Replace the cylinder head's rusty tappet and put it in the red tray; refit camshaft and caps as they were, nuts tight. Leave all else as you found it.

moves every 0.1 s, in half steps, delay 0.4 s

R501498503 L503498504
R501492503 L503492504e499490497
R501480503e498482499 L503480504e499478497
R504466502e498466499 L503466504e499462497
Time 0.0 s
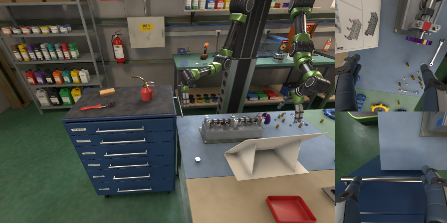C533 R526652522500600500515500401126t500425646i512574647m488574647e599589555 L682641457500600500485500599126t500575645i512426647m488426647e709560519

R504460502e498460499 L503460504e498456495
R504470502e498468499 L503468504e498462495
R501484503
hold
L501498503
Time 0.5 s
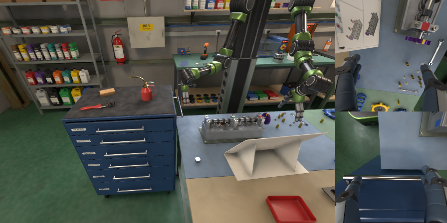C533 R526649522500600500515500401126t500425646i512574647m488574647e599586555 L682638457500600500485500599126t500575645i512426647m488426647e709557519

hold
hold
hold
hold
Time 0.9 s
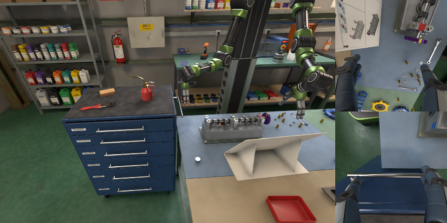C533 R526646522500600500515500401126t500425646i512574647m488574647e599582555 L682634457500600500485500599126t500575645i512426647m488426647e709553519

hold
hold
hold
hold
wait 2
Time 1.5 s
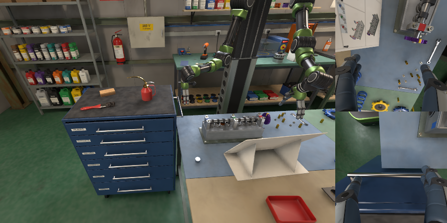C533 R526646522500600500515500401126t500425646i512574647m488574647e599582555 L682634457500600500485500599126t500575645i512426647m488426647e709553519

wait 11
R508492477493506505500t500508500i500492500m500492500 L506506501494510503500t500491500i500509500m500509500
R515484447483514511500t500512500i500488500m500488500 L513514498486524504500t500488500i500512500m500512500
R528480401470528518500t500511500i500489500m500489500 L522524498477546508500t500489500i500511500m500511500
R542478371459538521500t500510499i500490499m500490499 L529530497472562510500t500489499i500511499m500511499
R559476352453548520500t500511500i500489500m500489500 L536532506473574508500t500489500i500511500m500511500
R574472349451556515500t500511500i500489500m500489500 L539528512475578505500t500489500i500511500m500511500
R589472355453562507500t500512500i500488500m500488500 L541520524479582500500t500488500i500512500m500512500
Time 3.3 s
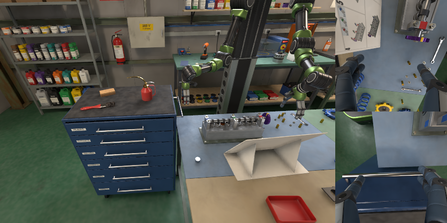C533 R527644516496600495511495401113t500434646i512564647m488564647e600583555 L683636457498600496493504600113t500566646i512436647m488436647e710555521

R604472365455568499500t500511498i500489497m500489497 L546516534481582497500t500488498i500512497m500512497
R622476382460572490500t500511494i500489493m500489493 L551510545488584493500t500489494i500512493m500512493
R637480397466574484500t500512488i500487487m500487487 L557506554492582489500t500488487i500513487m500513487
R653486419475574475500t500513485i500488486m500488486 L563498564500582484500t500488486i500512487m500512487
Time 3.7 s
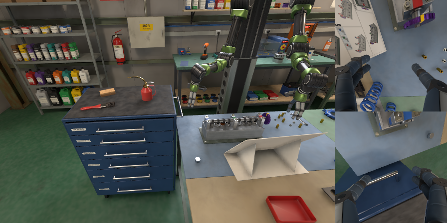C533 R537641490479594473484469406088t500446646i512552647m488552647e604583553 L689641457489598483534520592088t500553646i512448647m488448647e713565530

R663490438483572468500t500512489i500489490m500489490 L571494570504582480500t500489489i500510490m500510490
R669496459493570462500t500511494i500490495m500490495 L579486581509580475500t500489495i500510496m500510496
R673500477501566460500t500510498i500490499m500490499 L584482584512576473500t500490498i500509498m500509498
R673504495509560457500t500512500i500488500m500488500 L575478576514562474500t500487500i500512500m500512500
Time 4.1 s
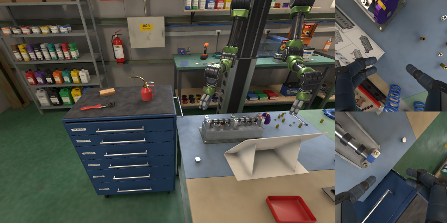C533 R557637469469588464447452430057t500461638i512536638m488536638e609584552 L697643464484597483575523562056t500538637i512465638m488465638e717574543

R674506510516554457500t500504498i500498499m500498499 L558480561514546478500t500493497i500505498m500505498
R671506524524550459500t500512494i500492496m500492496 L535486537508526486500t500498500i500502500m500502500
R664506533528544461500t500502500i500498500m500498500 Lt500496498i500503499m500503499
R636508534527536467500t500510496i500492498m500492498 Lt500488494i500510497m500510497
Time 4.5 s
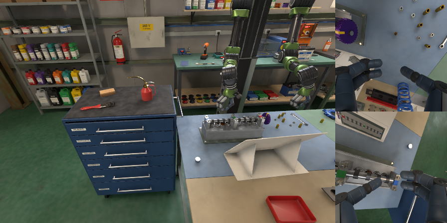C533 R586636462474593473415465461032t500475629i512524631m488524631e614584552 L711641477492600494597509522032t500525630i512476631m488476631e722581558

R601508532523526474500t500499503i500500502m500500502 Lt500498500i500502500m500502500
R559506521t500505498i500496499m500496499 Lt500491496i500508497m500508497
Rt500496504i500501502m500501502 Lt500505504i500498502m500498502
Rt500497502
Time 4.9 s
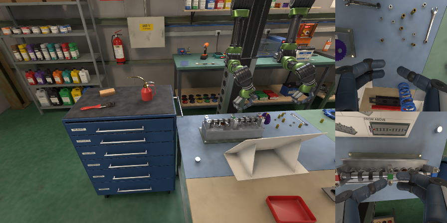C533 R615638466491599491402489485016t500484627i512517629m488517629e617585553 L717639483500600499600500506020t500519628i512482630m488482630e724583566

R501500503499500497500
Li500498501m500498501
hold
hold
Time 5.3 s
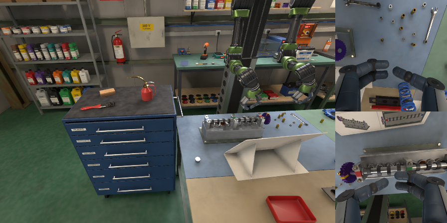C533 R626639469499600500400499493012t500485628i512515630m488515630e619585554 L717639483500600500600500506009t500513627i512487629m488487629e724583566

hold
hold
R501496503
R500496504
L500500504
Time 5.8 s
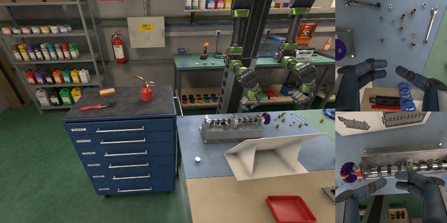C533 R626639469500600500400500493016t500483629i512516631m488516631e619585554 L717639483500600500600500507016t500517629i512484630m488484630e724583566

hold
hold
L501498503
hold
B499497499
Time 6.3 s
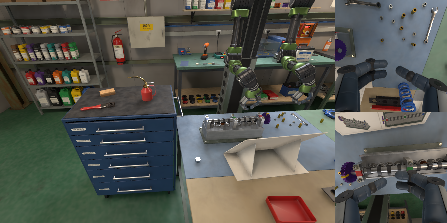C533 R625639469500600500400500493016t500483629i512516631m488516631e619585554 L717639483500600500600500507016t500517629i512484630m488484630e724583566

B498488497
B496475493
B493462489
L488496501501500498500 B491452486
B490445485
B489441484
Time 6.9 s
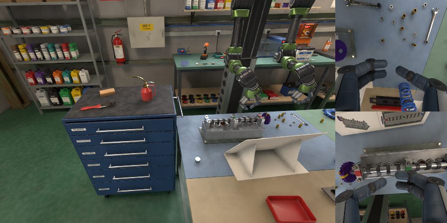C533 R624639470499600500400499494016t500483629i512516631m488516631e617585555 L716639483499600500600501506016t500517629i512484630m488484630e722584566

B489441483
B489445484
L505500503 B491453486
B493462489
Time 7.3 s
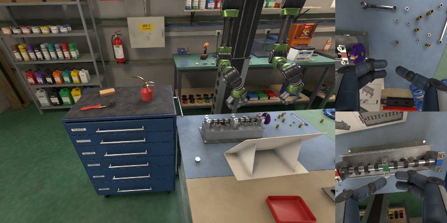C533 R604639472499600500400499497016t500483629i512516631m488516631e597585557 L696639482500600500600501503016t500517629i512484630m488484630e702583564

B496474493
B498487497
hold
hold
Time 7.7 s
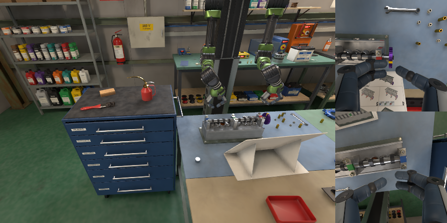C533 R570639476500600500400500502016t500483629i512516631m488516631e572585562 L663639483500600500600500498016t500517629i512484630m488484630e677583564

hold
hold
hold
hold
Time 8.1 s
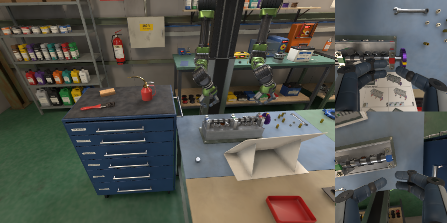C533 R562639478500600500400500503016t500483629i512516631m488516631e564585563 L655639483500600500600500497016t500517629i512484630m488484630e670583564

hold
hold
hold
hold
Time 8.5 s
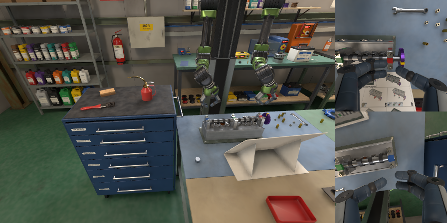C533 R563639478499600500400499503016t500483629i512516631m488516631e564585563 L656639483500600500600500497016t500517629i512484630m488484630e670583564

hold
hold
hold
hold
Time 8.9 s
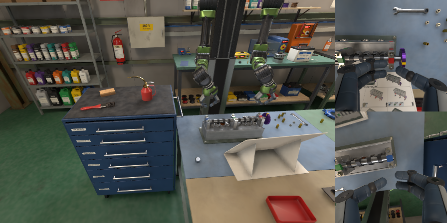C533 R562639478500600500400500503016t500483629i512516631m488516631e564585563 L655639483500600500600500497016t500517629i512484630m488484630e670583564

R501502503500512500500 L501504503500512500500
R502508501500524500500 L502508501500524500500
R502516501500544500500 L502516501500544500500
R502522501500560500500 L502522501500560500500
